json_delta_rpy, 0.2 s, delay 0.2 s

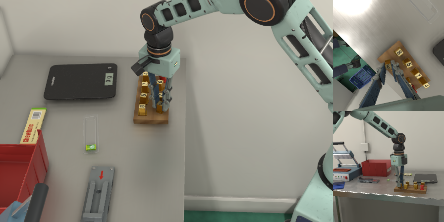R 566 -2 953, -1 0 -100, 99 12 -1, 19. Camera -2 787 1829, 42 -60 -68, -83 -56 -1

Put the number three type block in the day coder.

{"arm": {"position": {"x": -1.1, "y": 24.4, "z": 17.8}, "rotation": {"roll": 0.2, "pitch": 0.0, "yaw": 9.9}, "grip": 0.06}}
